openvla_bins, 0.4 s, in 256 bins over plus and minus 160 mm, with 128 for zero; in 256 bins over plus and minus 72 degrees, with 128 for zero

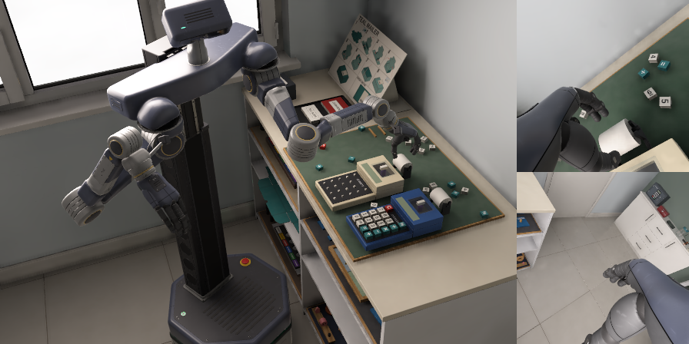R -230 121 1624, 7 78 62, 74 37 -56, 96, tips 15 -12 123, 21 106 124, 4 106 125, -13 107 122, -28 104 102. L 503 -67 2099, 7 78 62, -95 25 -21, 52, tips 15 -13 124, 24 -80 125, 7 -81 126, -10 -41 63, -21 -39 56. Base. Camera 1406, -7 -78 -62

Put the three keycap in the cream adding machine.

128 128 128 128 128 128 255 128 128 128 128 128 128 128 128 128 128 128 128 128 128 128 128 128 128 128 128 128 145 128 133 128 126 121 129 127 139 122 128 128 130 128 128 129 128 128 128
